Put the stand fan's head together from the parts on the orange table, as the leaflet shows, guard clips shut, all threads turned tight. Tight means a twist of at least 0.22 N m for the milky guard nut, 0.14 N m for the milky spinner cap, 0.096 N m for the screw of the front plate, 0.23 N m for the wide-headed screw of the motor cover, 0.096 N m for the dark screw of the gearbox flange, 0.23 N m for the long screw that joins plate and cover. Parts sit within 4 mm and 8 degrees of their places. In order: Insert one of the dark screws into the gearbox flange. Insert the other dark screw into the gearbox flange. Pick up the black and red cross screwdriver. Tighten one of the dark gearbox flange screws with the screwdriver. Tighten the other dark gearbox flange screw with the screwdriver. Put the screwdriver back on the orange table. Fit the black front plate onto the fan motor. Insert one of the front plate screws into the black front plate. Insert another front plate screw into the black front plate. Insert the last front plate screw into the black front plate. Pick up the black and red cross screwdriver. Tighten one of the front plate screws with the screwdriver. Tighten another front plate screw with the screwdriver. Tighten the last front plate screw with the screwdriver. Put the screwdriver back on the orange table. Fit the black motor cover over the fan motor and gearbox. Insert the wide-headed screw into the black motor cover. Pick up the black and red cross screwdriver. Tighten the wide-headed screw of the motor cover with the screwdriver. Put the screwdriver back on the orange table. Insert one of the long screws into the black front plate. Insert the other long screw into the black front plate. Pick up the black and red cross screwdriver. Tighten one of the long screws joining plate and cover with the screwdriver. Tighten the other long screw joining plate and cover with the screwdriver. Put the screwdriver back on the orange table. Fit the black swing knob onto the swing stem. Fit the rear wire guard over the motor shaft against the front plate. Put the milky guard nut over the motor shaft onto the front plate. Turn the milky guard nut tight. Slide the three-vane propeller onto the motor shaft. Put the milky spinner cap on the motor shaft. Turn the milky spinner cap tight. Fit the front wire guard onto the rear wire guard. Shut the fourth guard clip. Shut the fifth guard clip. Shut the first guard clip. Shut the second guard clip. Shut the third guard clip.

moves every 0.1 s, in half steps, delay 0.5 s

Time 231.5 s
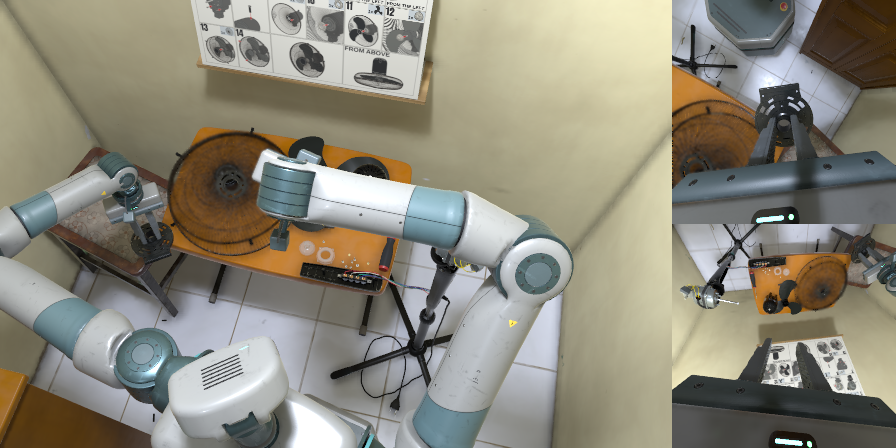C564 R478730386505582557409480536046e557697330 L365860414500599485409494459026e314770361

hold
hold
hold
R542530500491520511513 L554488493497526482500
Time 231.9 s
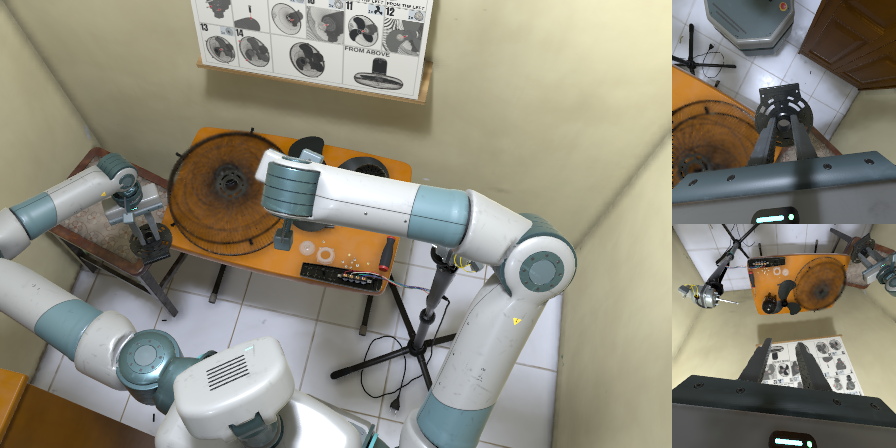C564 R479731386504582557409480536046e557697330 L366860415500599484409493459026e315770361

R575564504483540520527 L603478489496552462500
R608592508478558528500 L648470486493572446500
R622602508475566532513 L666464483496580439500
R626604506473570532500 L671460482498582435500
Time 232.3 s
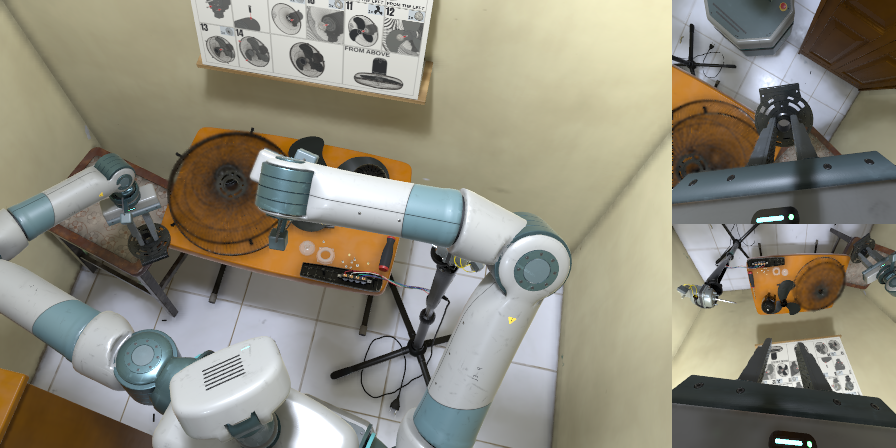C564 R479731386504582557409480536046e557696330 L366860415500599484409493459026e314770361

R624604502474572531513 L672456478503582431500
R622606501475574529500 L674454479507580429500
R621606502476576527510e579568483 L675452477511578426500e550514564
R622606501475578525500 L676450478514574424500e555518567
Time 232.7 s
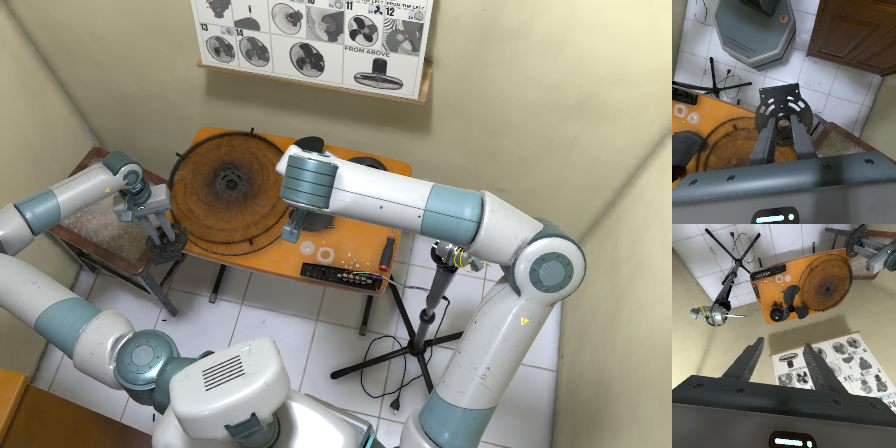C564 R493742388507588547424474560086e567704331 L384856413517596479402515490026e318771366

R623606499476580523503 L675448477517570423500e557520567
R623606496477580521500 L673446476522566424500
R621604495478582520500 L674446474525562422500
R619604494478582517500 L674446474526558420500
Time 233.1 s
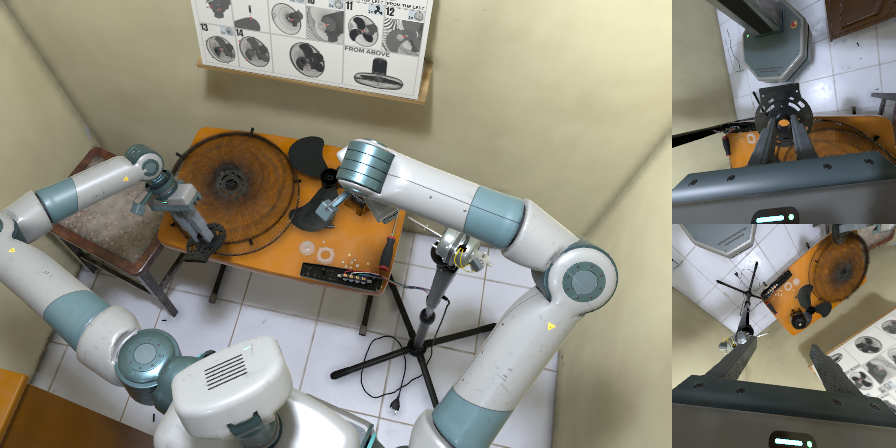C564 R512759389507595532459474587109e581715329 L411850410539586468419549532026e324773375

R619604494479584515500 L672446473528554418500
R615606494480582513500 L671444472530550418500
R607604494484576511500 L669444471531544416500e592568557
R580602493489558507500 L667442470534538415500e598576551
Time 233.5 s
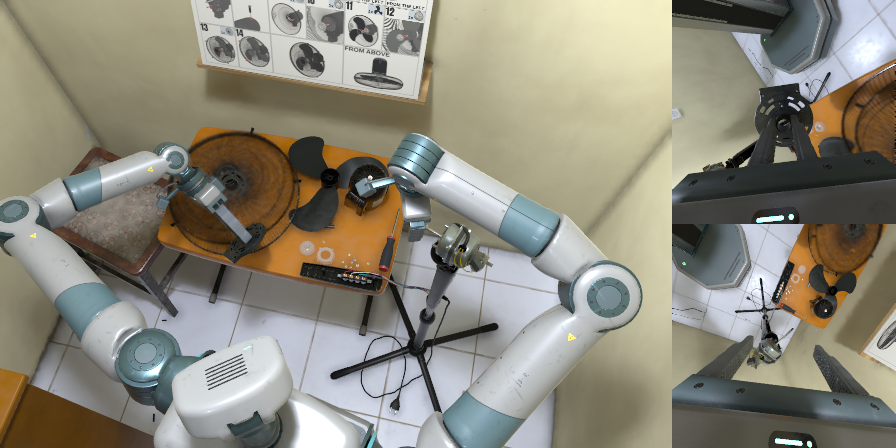C564 R531776389505599516503484599112e593726325 L439842406557570457462569561026e333776385

R551594494493536503500 L666442469534534415500
R525566494 L666442469535528413500
R509536496 L664440468533522412500
L663440470533514410500
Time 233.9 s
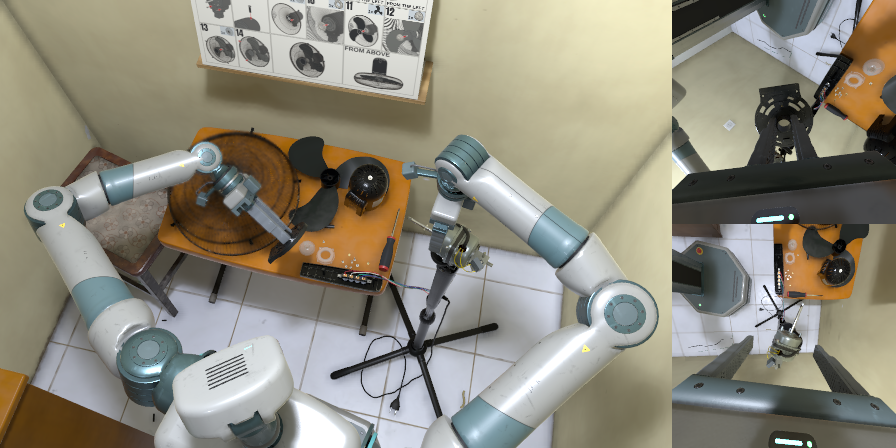C564 R549793389501600503547497588112e601737320 L465834403570549448512564576026e346786395

R501502498500500500500 L653442470531508413500
L611456477521504436500
R499498497 L563474485
hold
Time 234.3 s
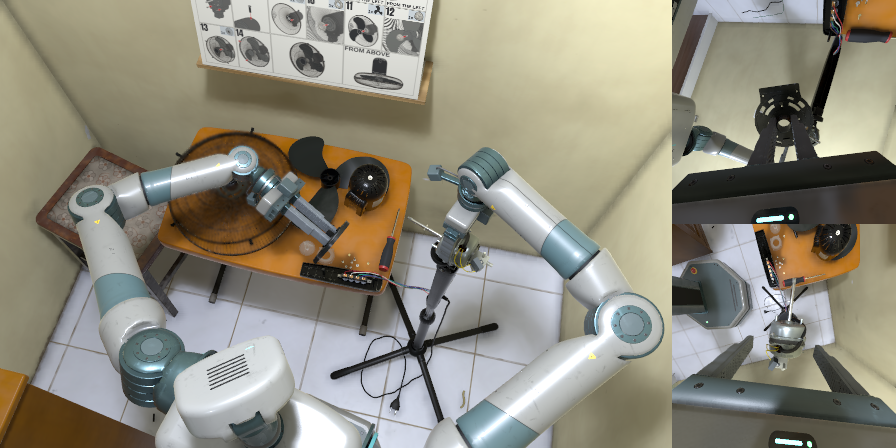C564 R556805388500600500560500580112e605744318 L492825398577524441550534579026e363800401

hold
L499496497
hold
hold
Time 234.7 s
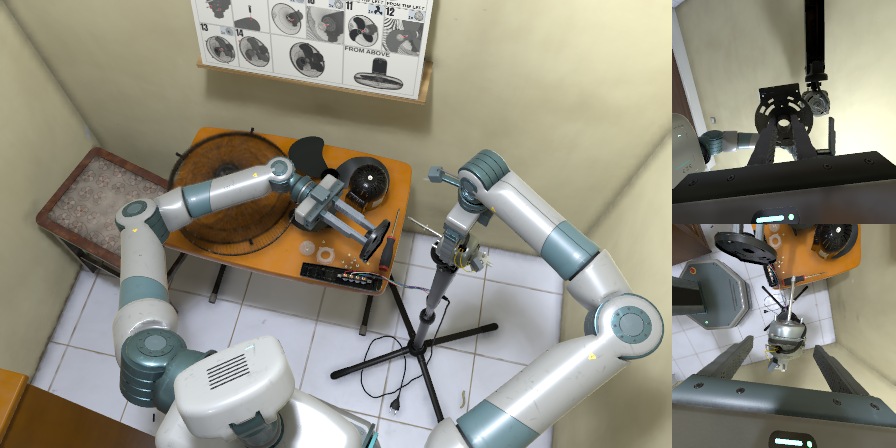C564 R556805388500600500560500580112e605744318 L512818394579502439561503579026e379816401

hold
hold
R498498499 L497500498
hold
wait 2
